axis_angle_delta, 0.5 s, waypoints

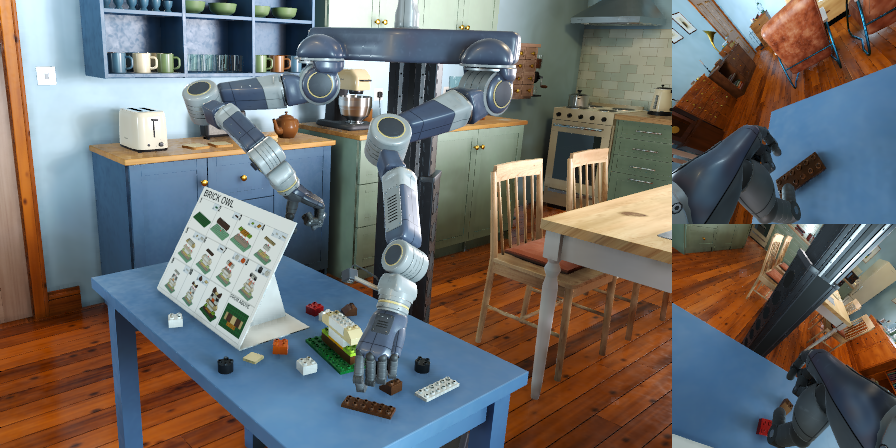R 234 -183 187, 0 0 -100, -81 59 0, 26, tips 16 19 107, 16 76 108, 6 44 74, -10 40 66, -21 39 60. L 631 114 48, 0 0 -100, -100 9 0, 26, tips 16 -18 106, 16 -76 108, 6 -43 74, -10 -40 66, -21 -40 59. Base. Camera 1590 371 641, -91 -31 -28, -34 94 3

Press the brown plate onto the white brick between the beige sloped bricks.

right position: 0.0 0.0 0.0; rotation: -0.95 0.13 0.29 0.1; gripper: 2.6; thumb: 0.0 -0.1 0.0; index: -0.1 0.0 0.0; middle: 0.0 0.0 0.0; ring: 0.0 0.0 -0.1; little: 0.0 0.0 0.0
left position: 0.3 0.0 -1.3; rotation: 0.03 -0.21 0.98 2.1; gripper: 2.6; thumb: 0.0 0.0 0.0; index: 0.0 0.0 0.0; middle: 0.0 0.0 0.0; ring: 0.0 0.0 0.0; little: 0.0 0.0 0.0
base: 0.0 0.0 0.0
